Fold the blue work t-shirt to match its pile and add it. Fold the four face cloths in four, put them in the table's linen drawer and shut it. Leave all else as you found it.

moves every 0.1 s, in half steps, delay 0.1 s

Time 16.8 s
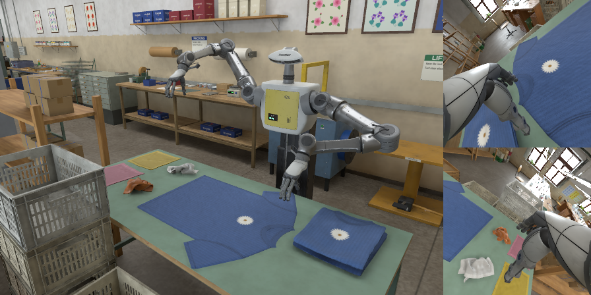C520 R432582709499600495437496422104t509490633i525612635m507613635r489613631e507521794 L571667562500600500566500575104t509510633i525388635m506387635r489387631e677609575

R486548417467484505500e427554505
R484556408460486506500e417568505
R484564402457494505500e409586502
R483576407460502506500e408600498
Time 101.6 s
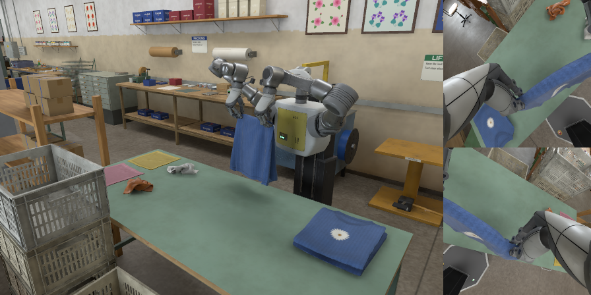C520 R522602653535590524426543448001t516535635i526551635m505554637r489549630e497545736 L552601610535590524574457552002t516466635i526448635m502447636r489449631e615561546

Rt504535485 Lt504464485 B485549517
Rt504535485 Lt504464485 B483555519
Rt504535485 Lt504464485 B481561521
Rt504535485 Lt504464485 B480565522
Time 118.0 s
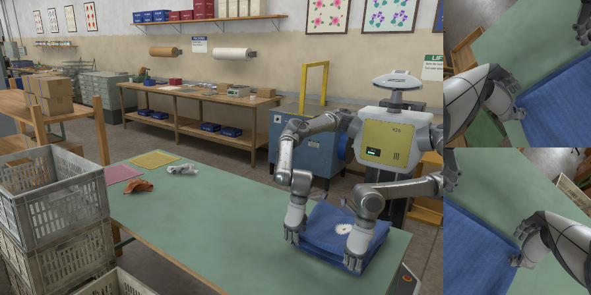C520 R571686507530589534441546433047t514520634i525583635m506583635r489582631e581605591 L610686473530589535558454567046t514480634i524418635m506418635r489419631e698617490

R497492497 L497492497i500501500
R499490498497500503500 L499490498497500503500
R500484500495500504500 L500482500495500504500
R501470502492500507500 L503470500494500505500
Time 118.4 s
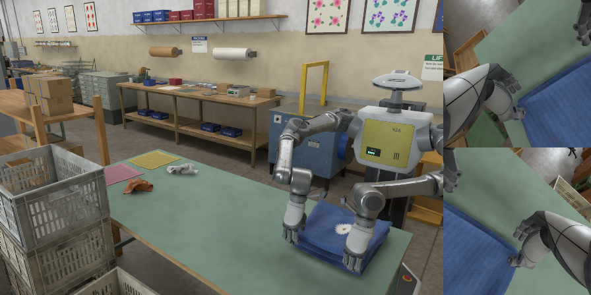C520 R570684506529590533441544432045t514520634i525582635m506582636r489582631e581605590 L609685471529590533559456568045t514480634i524419635m506418635r489418631e698617490

R503454503491500508500 L504454502491500508500
R505446509489500509500 L508446506489500509500e521470487
R506444516489500509500 L515446508489500509500
R508450527491500508500 L526450512491500508500
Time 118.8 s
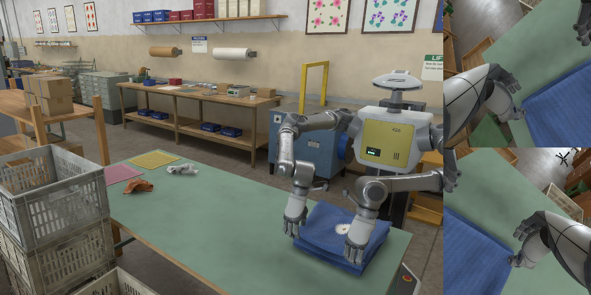C520 R570677506524593528438536430045t514520634i525582635m506582636r489582631e579597594 L609677471524593527561463570045t514480634i524419635m506418635r489418631e702612487

R510454539492500507500 L536454517492500507500
R514456549492500507500 L547456520492500507500
R516460558494500505500 L557460522494500505500
R516468555 L554470522497500503500
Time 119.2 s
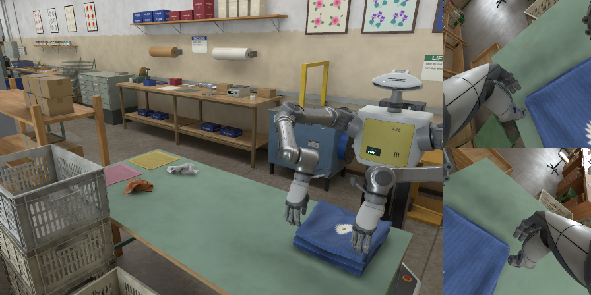C520 R571668512518596521437528428045t514520634i525582635m506582636r489582631e574586604 L615667474519596521563472572045t514480634i524419635m506418635r489418631e713607483

R514478544498500501500 L541480517
R507490526 L523490512500500500500
R502496511
L503498503
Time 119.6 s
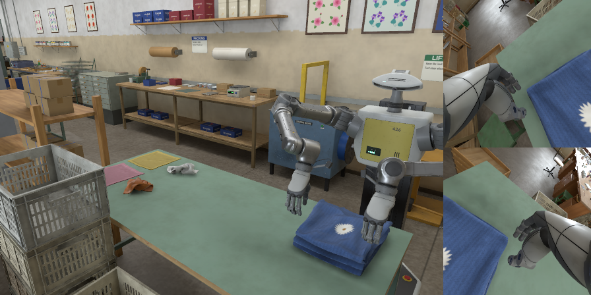C520 R574663521516597519436525427045t514520634i525582635m506582636r489582631e572580613 L624663477517597519564475573045t514480634i524419635m506418635r489418631e722604480

hold
hold
hold
hold
R503498500
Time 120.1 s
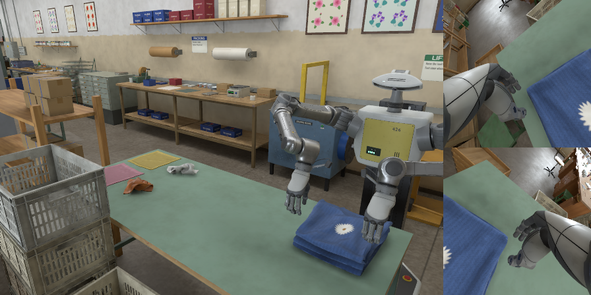C520 R573663521517597519436526427045t514520634i525582635m506582636r489582631e571580613 L624663477517597519564474573045t514480634i524419635m506418635r489418631e722604480

hold
hold
hold
R501494502e505498493 L501494502e496494501
R501482502e505486493 L501482502e496482501
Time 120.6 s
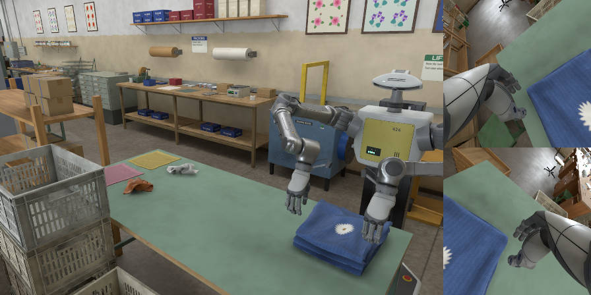C520 R574663521517597519436526427045t514520634i525582635m506582636r489582631e572580613 L624663477517597519564474573045t514480634i524419635m506418635r489418631e722604480

R501464502e503472495 L503464500e496468501
R503448503e500462497 L504448502e496458501
R503446503e500460494 L503446503e494456502
R503450503e500462494 L501450502e493458501
